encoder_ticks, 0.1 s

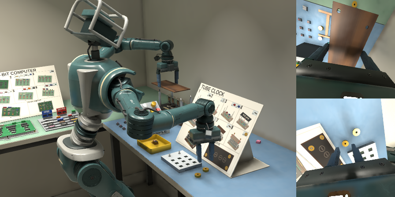R joints 109 109 -114 121 -98 88 -62, 269 -475 859, 0 0 -100, -97 24 0, 37. L joints 112 37 -107 89 108 -88 -40, 500 184 990, -1 1 -100, 100 0 -1, 99. Torso joints 340. Base. Camera -531 -1579 1512, 44 85 -28, 88 -47 -5
3290,3288,748,3430,928,3049,1342,37,3324,2464,829,3063,3275,1051,1588,99,340,0,0,2048

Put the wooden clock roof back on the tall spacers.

3291,3289,749,3431,929,3050,1343,37,3299,2408,840,3025,3271,1064,1608,88,340,0,0,2048
